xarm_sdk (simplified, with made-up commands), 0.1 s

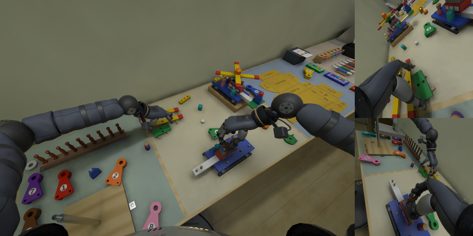R 386 -188 140, -23 9 -97, 36 93 0, 13, tips 15 33 124, 24 61 125, 6 60 125, -10 42 57, -22 41 52. L 533 81 47, 1 -1 -100, -54 84 -1, 96, tips 15 12 123, 24 -106 124, 6 -106 126, -10 -40 66, -21 -39 59. Base. Head 0 52. Camera 126 0 622, 62 0 -78, 0 -100 0
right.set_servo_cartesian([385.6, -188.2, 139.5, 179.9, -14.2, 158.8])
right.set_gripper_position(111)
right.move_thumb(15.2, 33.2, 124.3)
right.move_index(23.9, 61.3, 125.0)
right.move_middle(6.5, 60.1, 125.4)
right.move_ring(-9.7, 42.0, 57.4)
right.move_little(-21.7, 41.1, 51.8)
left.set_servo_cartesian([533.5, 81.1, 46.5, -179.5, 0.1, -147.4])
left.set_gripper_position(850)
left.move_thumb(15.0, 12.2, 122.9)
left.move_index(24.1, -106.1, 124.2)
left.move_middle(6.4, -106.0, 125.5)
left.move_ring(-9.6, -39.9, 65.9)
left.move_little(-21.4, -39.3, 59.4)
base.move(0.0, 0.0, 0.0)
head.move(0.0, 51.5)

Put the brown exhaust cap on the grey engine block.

right.set_servo_cartesian([382.7, -189.4, 130.4, 180.0, -14.2, 160.2])
right.set_gripper_position(0)
right.move_thumb(16.1, 39.2, 122.3)
right.move_index(22.5, 56.9, 123.3)
right.move_middle(6.5, 58.1, 124.2)
right.move_ring(-9.8, 41.9, 57.7)
right.move_little(-21.3, 41.1, 51.8)
left.set_servo_cartesian([533.6, 81.3, 46.5, -179.5, 0.1, -147.4])
left.set_gripper_position(846)
left.move_thumb(14.9, 12.5, 123.3)
left.move_index(24.0, -106.0, 124.2)
left.move_middle(6.3, -106.1, 125.4)
left.move_ring(-9.7, -39.8, 65.9)
left.move_little(-21.2, -39.4, 59.4)
head.move(-0.1, 51.3)
